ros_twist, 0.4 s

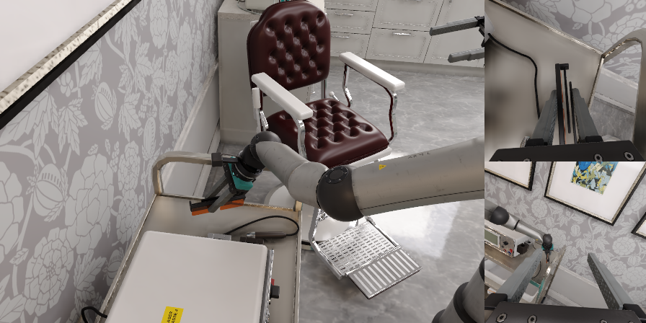R 340 -85 1279, 50 85 -17, 86 -45 25, 80. L 557 380 900, 39 40 -83, 91 -33 27, 24. Camera -47 753 1609, 61 -47 -63, -60 -80 2

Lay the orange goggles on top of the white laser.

right_twist: {linear: {x: 0.000, y: 0.000, z: 0.000}, angular: {x: 0.00, y: 0.00, z: 0.00}}
right_gripper: {position: 0.080}
left_twist: {linear: {x: -0.067, y: 0.042, z: 0.247}, angular: {x: 0.10, y: 0.21, z: -0.14}}
left_gripper: {position: 0.000}
